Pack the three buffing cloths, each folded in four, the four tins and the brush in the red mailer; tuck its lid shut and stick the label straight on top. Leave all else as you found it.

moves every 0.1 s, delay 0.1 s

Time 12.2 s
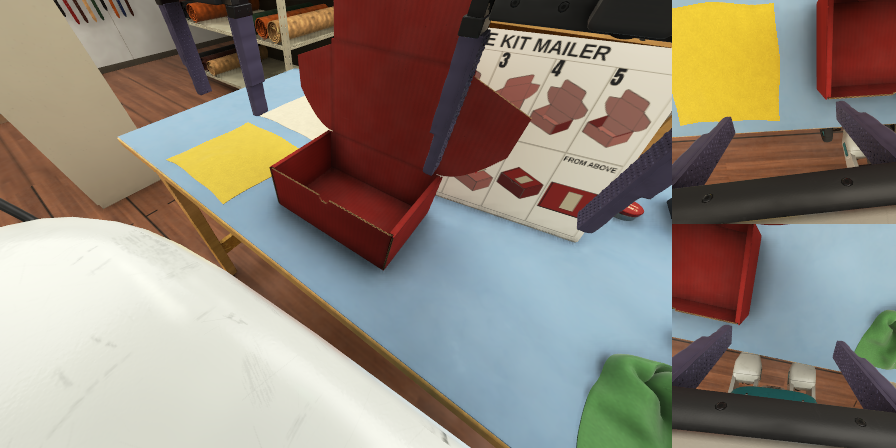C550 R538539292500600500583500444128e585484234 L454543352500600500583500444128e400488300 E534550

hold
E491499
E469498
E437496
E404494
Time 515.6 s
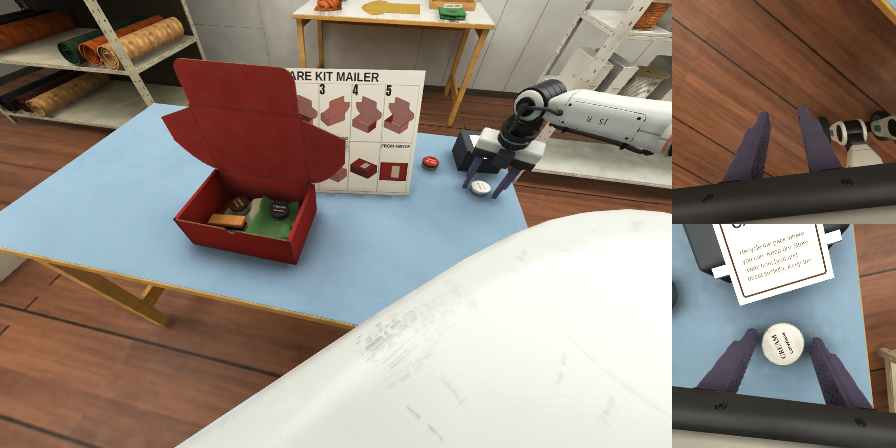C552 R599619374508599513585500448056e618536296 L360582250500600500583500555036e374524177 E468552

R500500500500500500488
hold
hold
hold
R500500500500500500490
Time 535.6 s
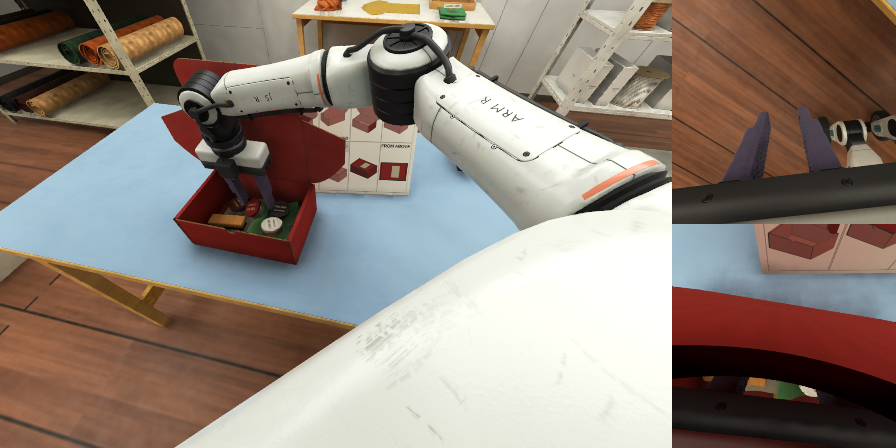C552 R449609352503599512598500480057e519527325 L360582250500600500583500555036e374524177 E468552

hold
hold
R500490498
R500479496
R500473493
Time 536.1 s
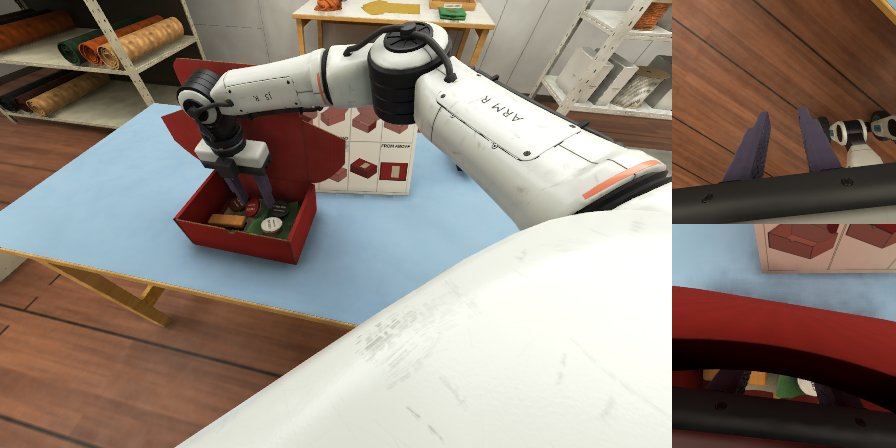C552 R449606351503599512598500480057e519525325 L360582250500600500583500555036e374524177 E468552

R500472491500501500495
R503473487499502500500
R506474483499503501492
R509475480499504501500
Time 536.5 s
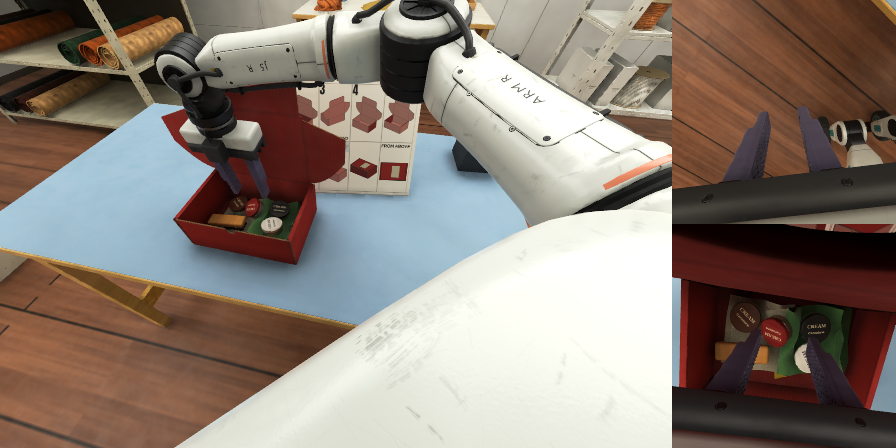C552 R450594346503599512598500478049e523518326 L360582250500600500583500555036e374524177 E468552

R512476477498505500497e513481501
R514477476497506500500
R514478476497506500497
R513481479498506500500
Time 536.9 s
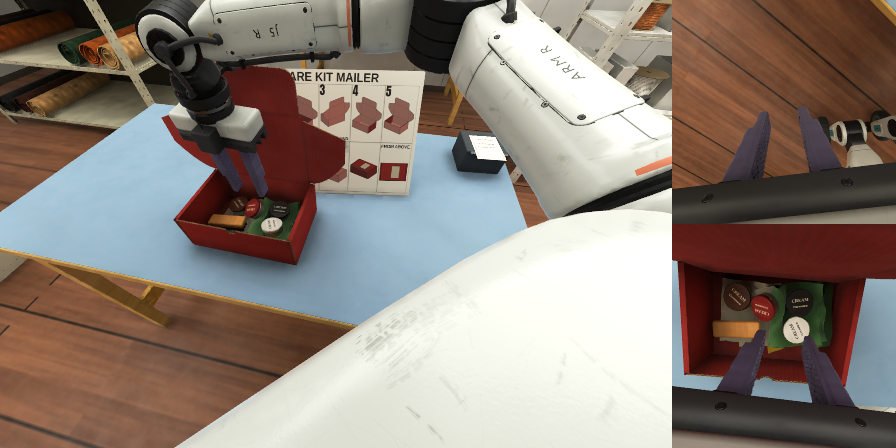C552 R455584337502600509595501470043e530511327 L360582251500600500583500555036e374524177 E468552

R511484481498505500497
R508489486498504500500
R505493491
R503497495499501499500
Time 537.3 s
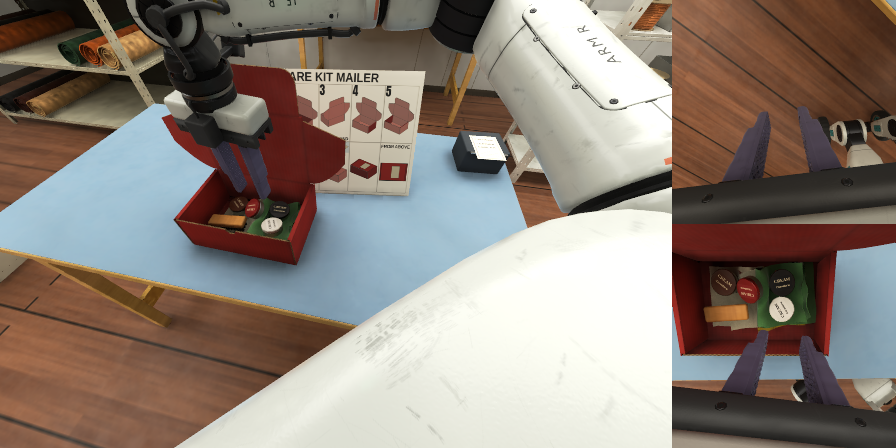C552 R460577329502600507593501464040e534508327 L360582251500600500583500555036e374524177 E468552

R501499499
hold
hold
R497505503501504499503
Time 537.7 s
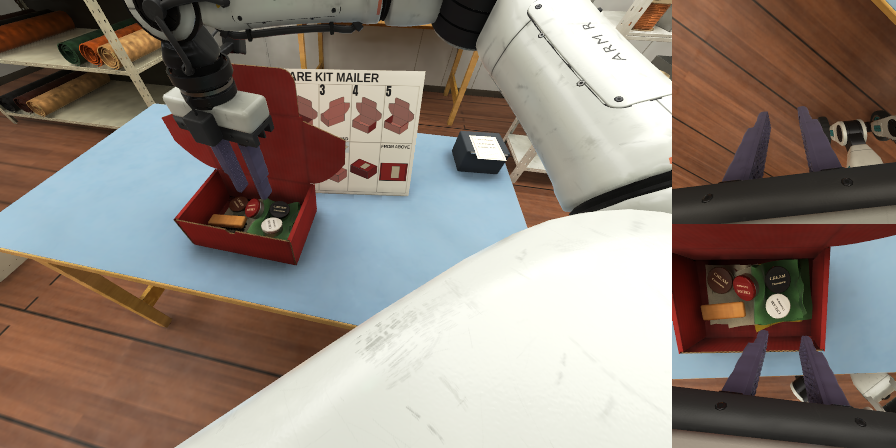C552 R460577329503600506593500463040e533507326 L360582250500600500583500555036e374524177 E468552

R493509507502508498506
R490513510503511497500
R490515513504512497509
R489516514505514497500
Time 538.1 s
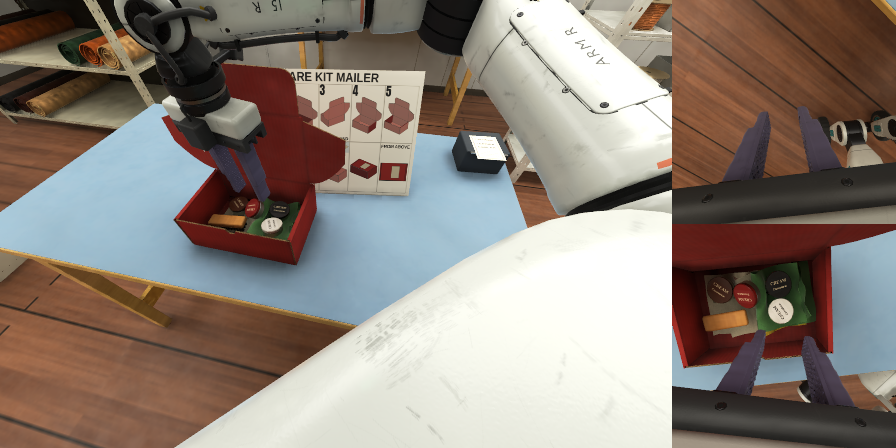C552 R457581332507599509587498451049e526510325 L360582250500600500583500555036e374524177 E468552

R488517514505515497503
R487518514505516496500
R487519515505516496503
R487519515505516496500
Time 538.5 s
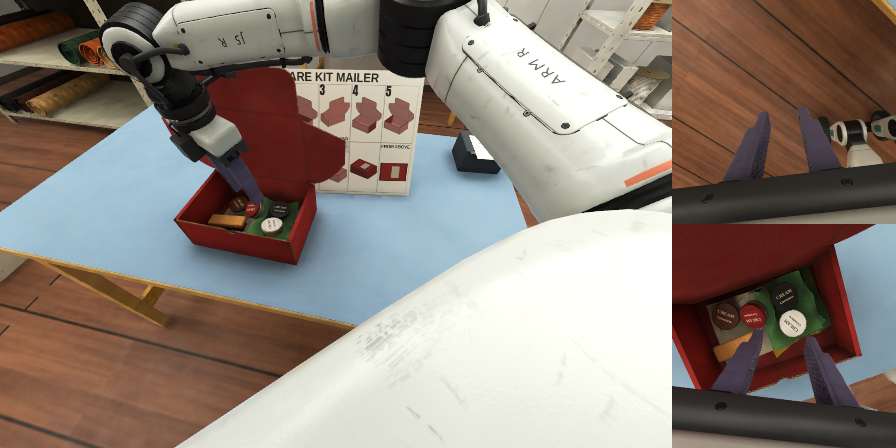C552 R452589338516598513573497432055e513515320 L360582250500600500583500555036e374524177 E468552

R488518515505516496504
R488516513505514497500
R489515512505513497503
R490513511504511498500
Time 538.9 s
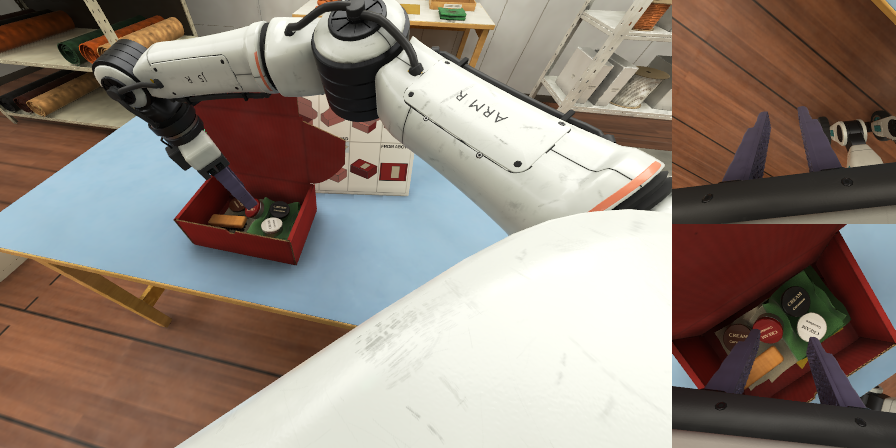C552 R446596344525596514556498417062e499524312 L360582250500600500583500555036e374524177 E468552

R492510509503509498500
R496505505502505499500
hold
hold
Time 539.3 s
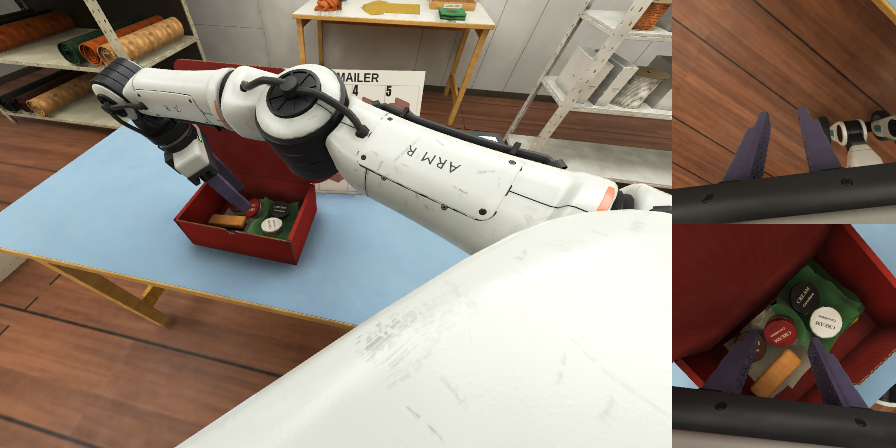C552 R444600347529595514546499411062e492531304 L360582251500600500583500555036e374524177 E468552

R499500501
hold
hold
R501505501
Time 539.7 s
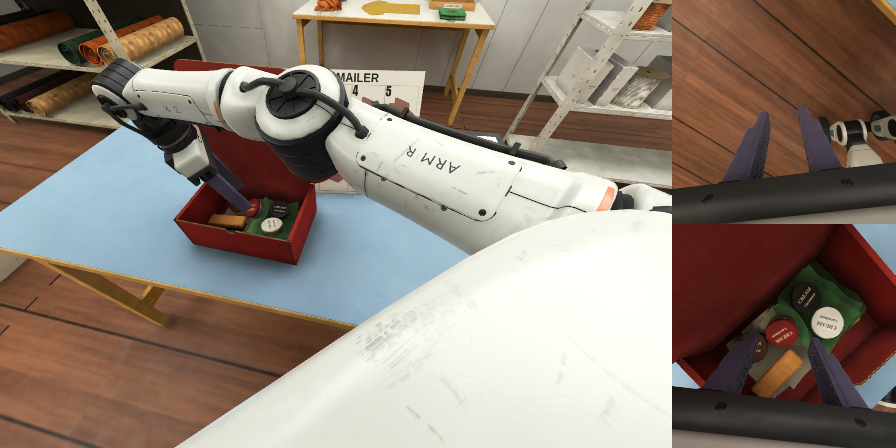C552 R444600347529595515546500411062e491531304 L360582251500600500583500555036e374524177 E468552

R502511502
R503515503
R504517503
R504518502
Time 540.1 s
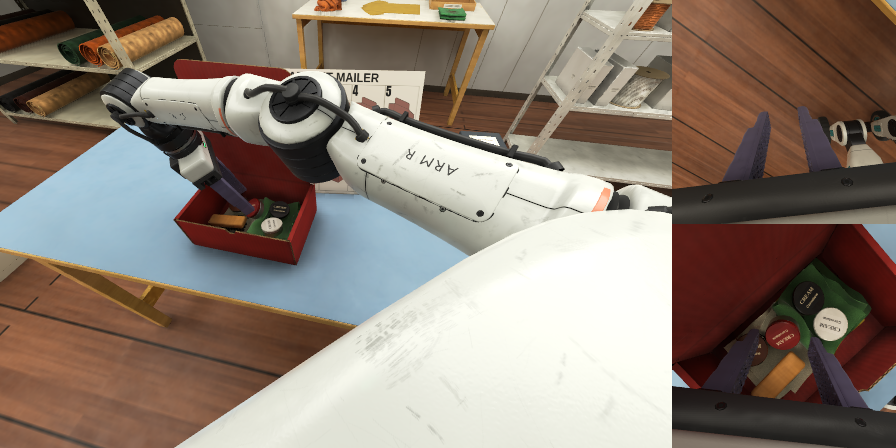C552 R445605348529595515546500411062e492533305 L360582250500600500583500555036e374524177 E468552

R504517502
R504515502
R503512502
R501507502
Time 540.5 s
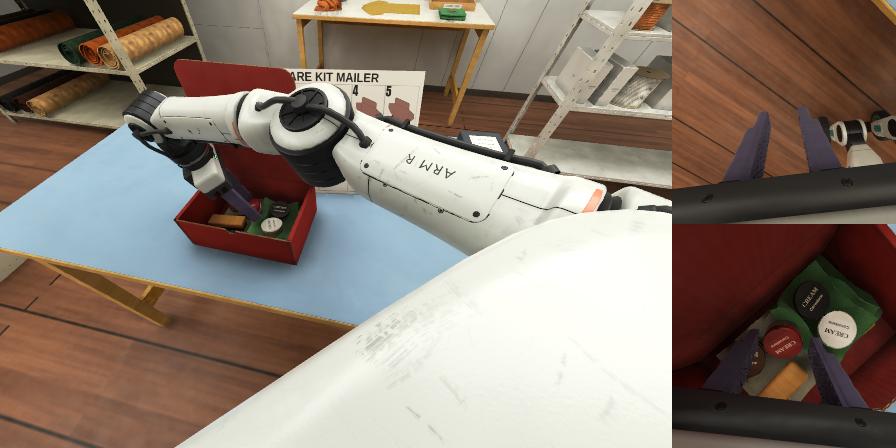C552 R447612349529595515546500411062e494536306 L360582250500600500583500555036e374524177 E468552

hold
hold
R500502499500500500492
hold
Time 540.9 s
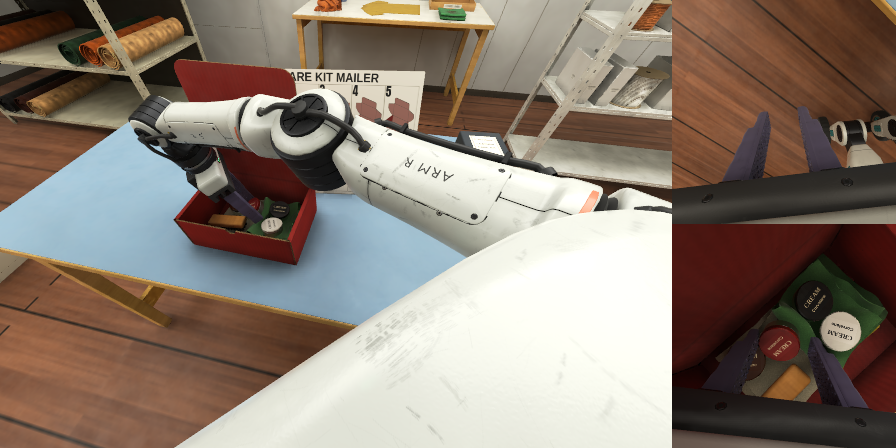C552 R446613349529595515546500411062e494537306 L360582251500600500583500555036e374524177 E468552

hold
hold
hold
hold
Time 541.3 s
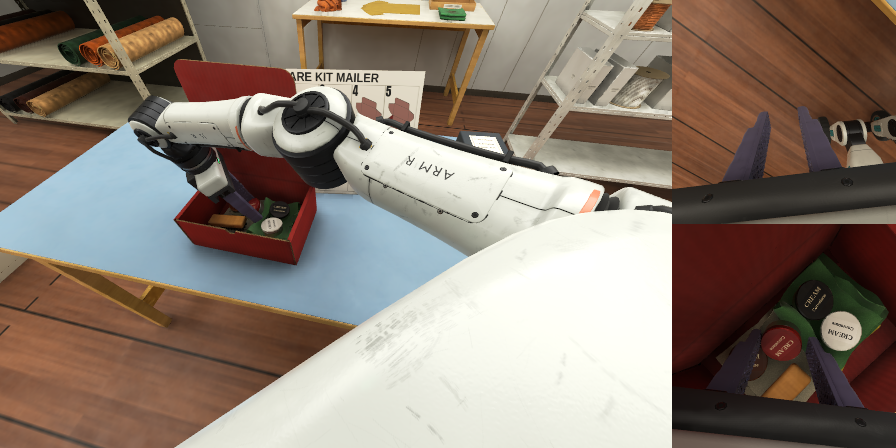C552 R446613349529595516546501411054e494536307 L360582251500600500583500555036e374524177 E468552

R501501500499500499490
hold
hold
R501502498500500500500
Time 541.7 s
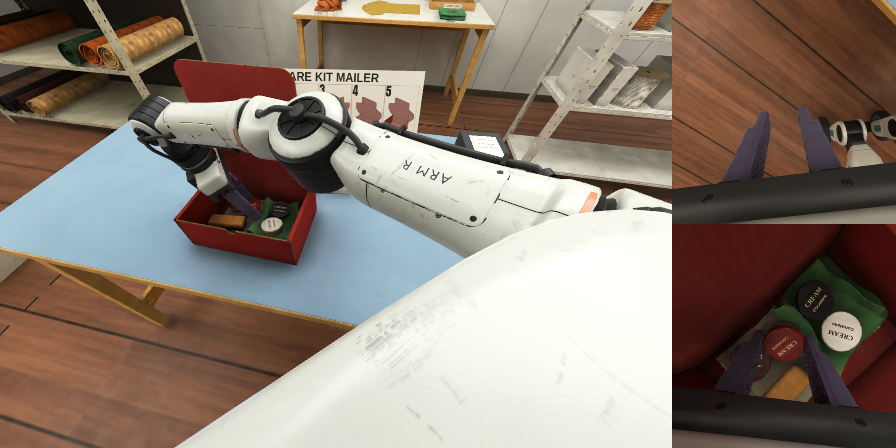C552 R447613350529594515546500411049e493537305 L360582251500600500583500555036e374524177 E468552

R501502499500500500490
hold
R500501499
hold
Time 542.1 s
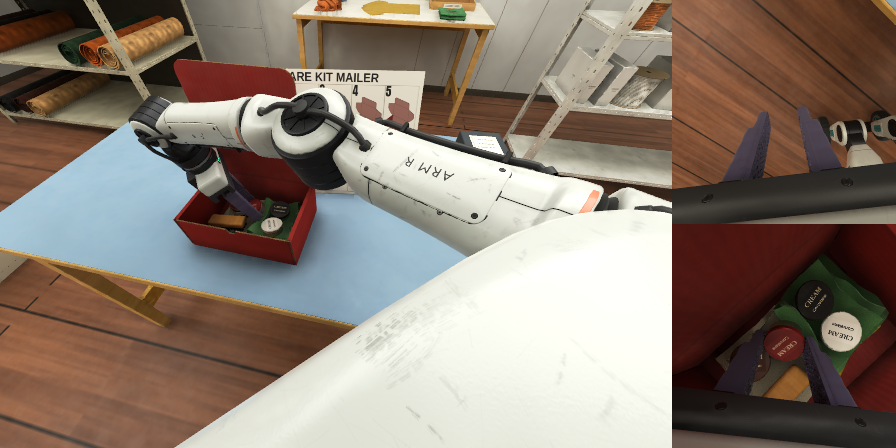C552 R447613349529594515546501411049e494537306 L360582251500600500583500555036e374524177 E468552

hold
hold
R500500499
R499492496499501501500
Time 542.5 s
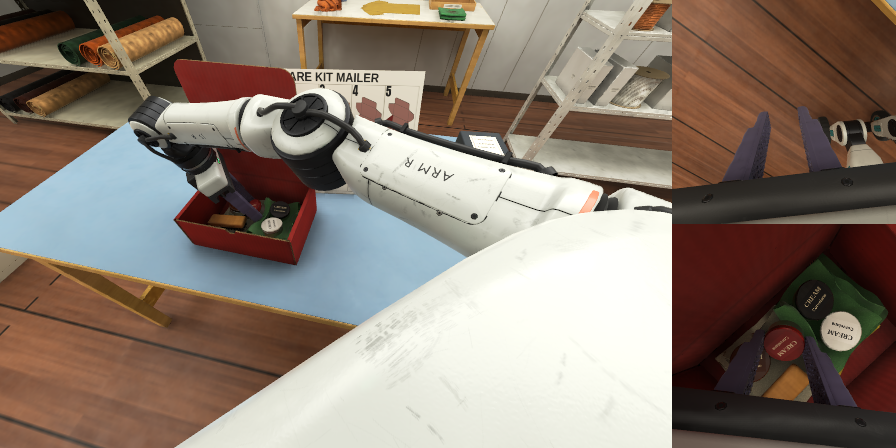C552 R447613349529594515546500411049e493537306 L360582251500600500583500555036e374524177 E468552

R498485492498503502500
R498482492499504503500
R498485491499506504500
R500489492500508505500
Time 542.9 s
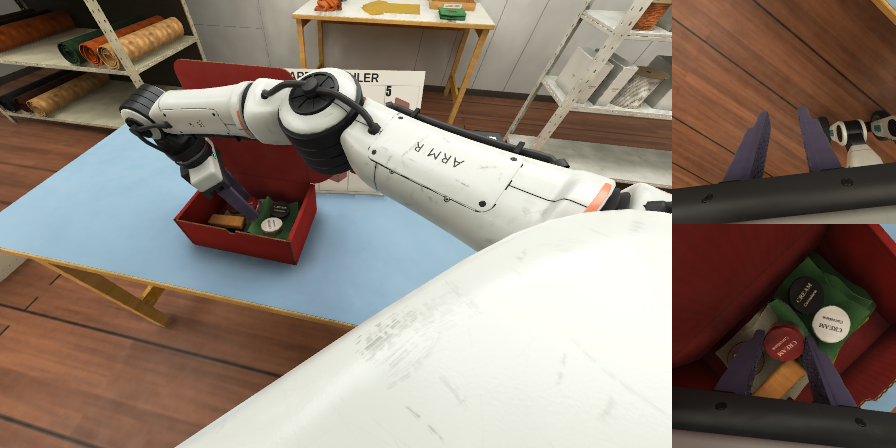C552 R446607346526596513542501409049e498530311 L360582251500600500583500555036e374524177 E468552

R503494493500509507500
R506497492500510510500
R508497492500512511500e535483523
R510497492500513512500e536484521
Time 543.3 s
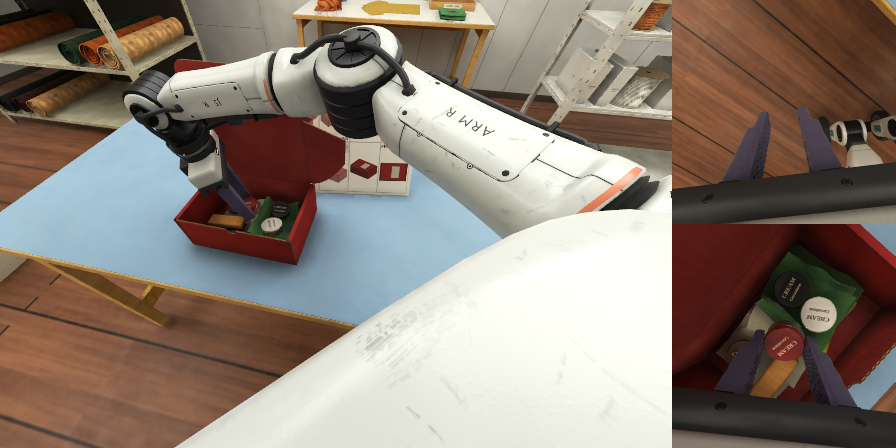C552 R447605343516598511528506404049e511523320 L360582250500600500583500555036e374524177 E468552

R510498493501513512500e538486518
R511498494501512512500
R511499494500512511500
R509499495499511510500
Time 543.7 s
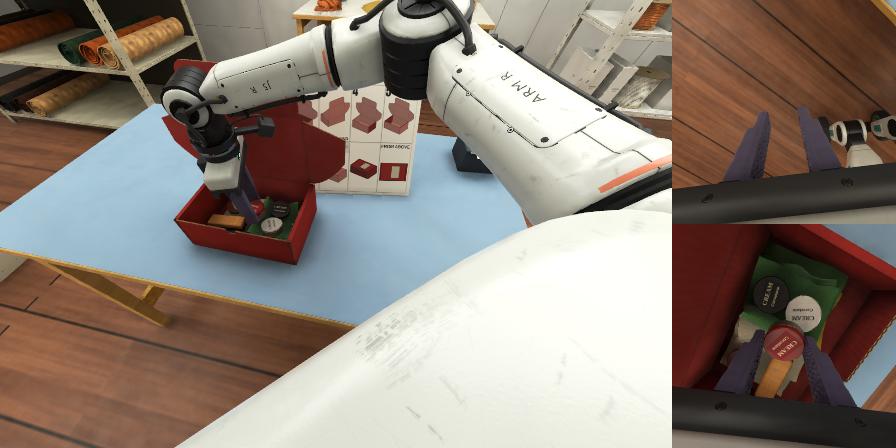C552 R452604340500599511507511401049e527518327 L360582251500600500583500555036e374524177 E468552

R508500497499510509500
R508502498499509509500
R508504500499508508500
R508506501499507508500
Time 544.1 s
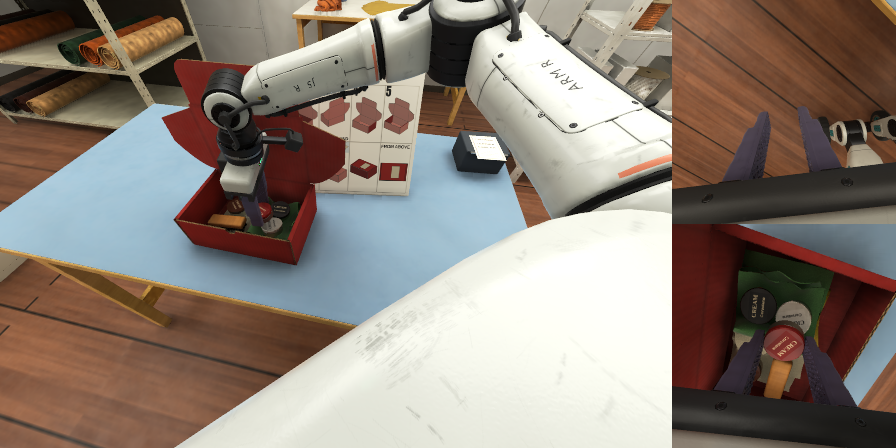C552 R456604339487599511491510401049e538518330 L360582250500600500583500555036e374524177 E468552

R507509501498507507500
R506509502498507507500
R506508502499506506500
R505506501499504504500
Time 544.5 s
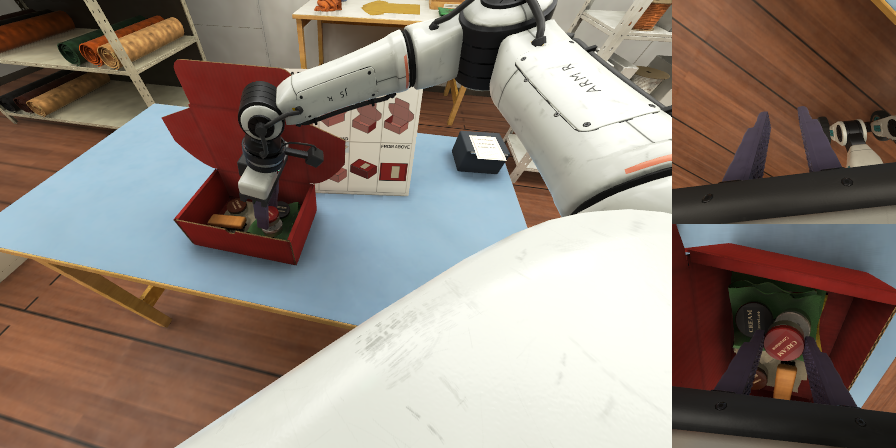C552 R459608339477597510479506402049e547520332 L360582250500600500583500555036e374524177 E468552

R503504501499503503500
R501503501
R501502500500500500510
R500501500501500500503
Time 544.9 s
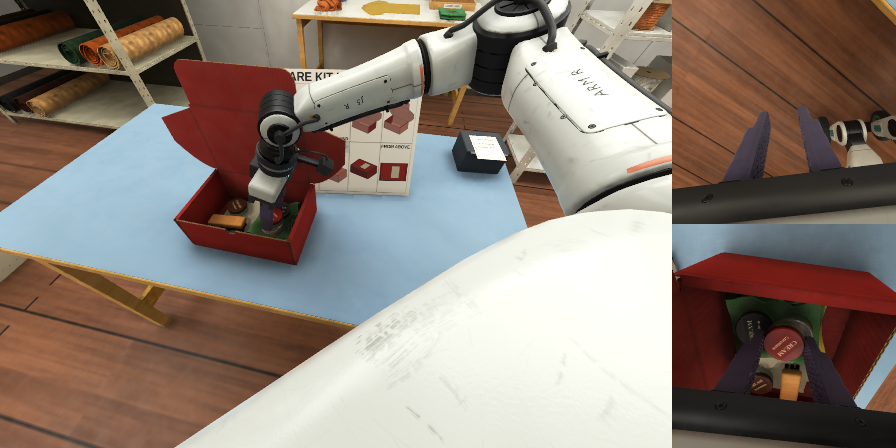C552 R460609340474596510476504403049e549521332 L360582250500600500583500555036e374524177 E468552

R500501500500500500509
hold
hold
hold
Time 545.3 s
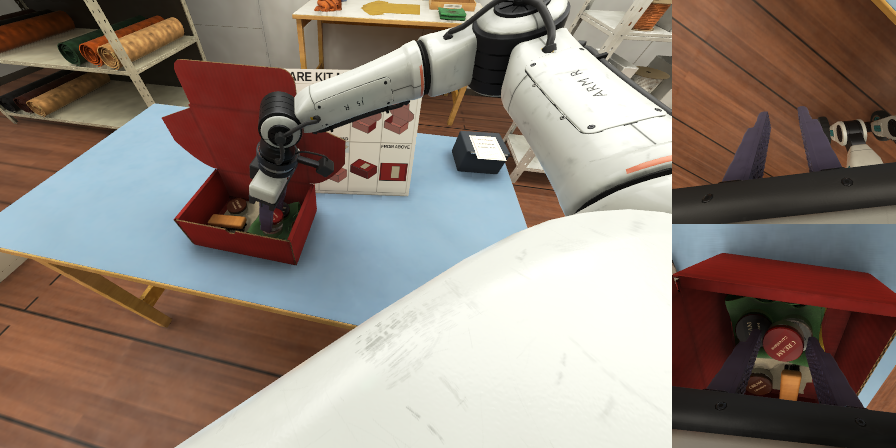C552 R460610340474596510476504403058e549522332 L360582250500600500583500555036e374524177 E468552

hold
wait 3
R503487498
R506474496500500500497
R508467493500499499500
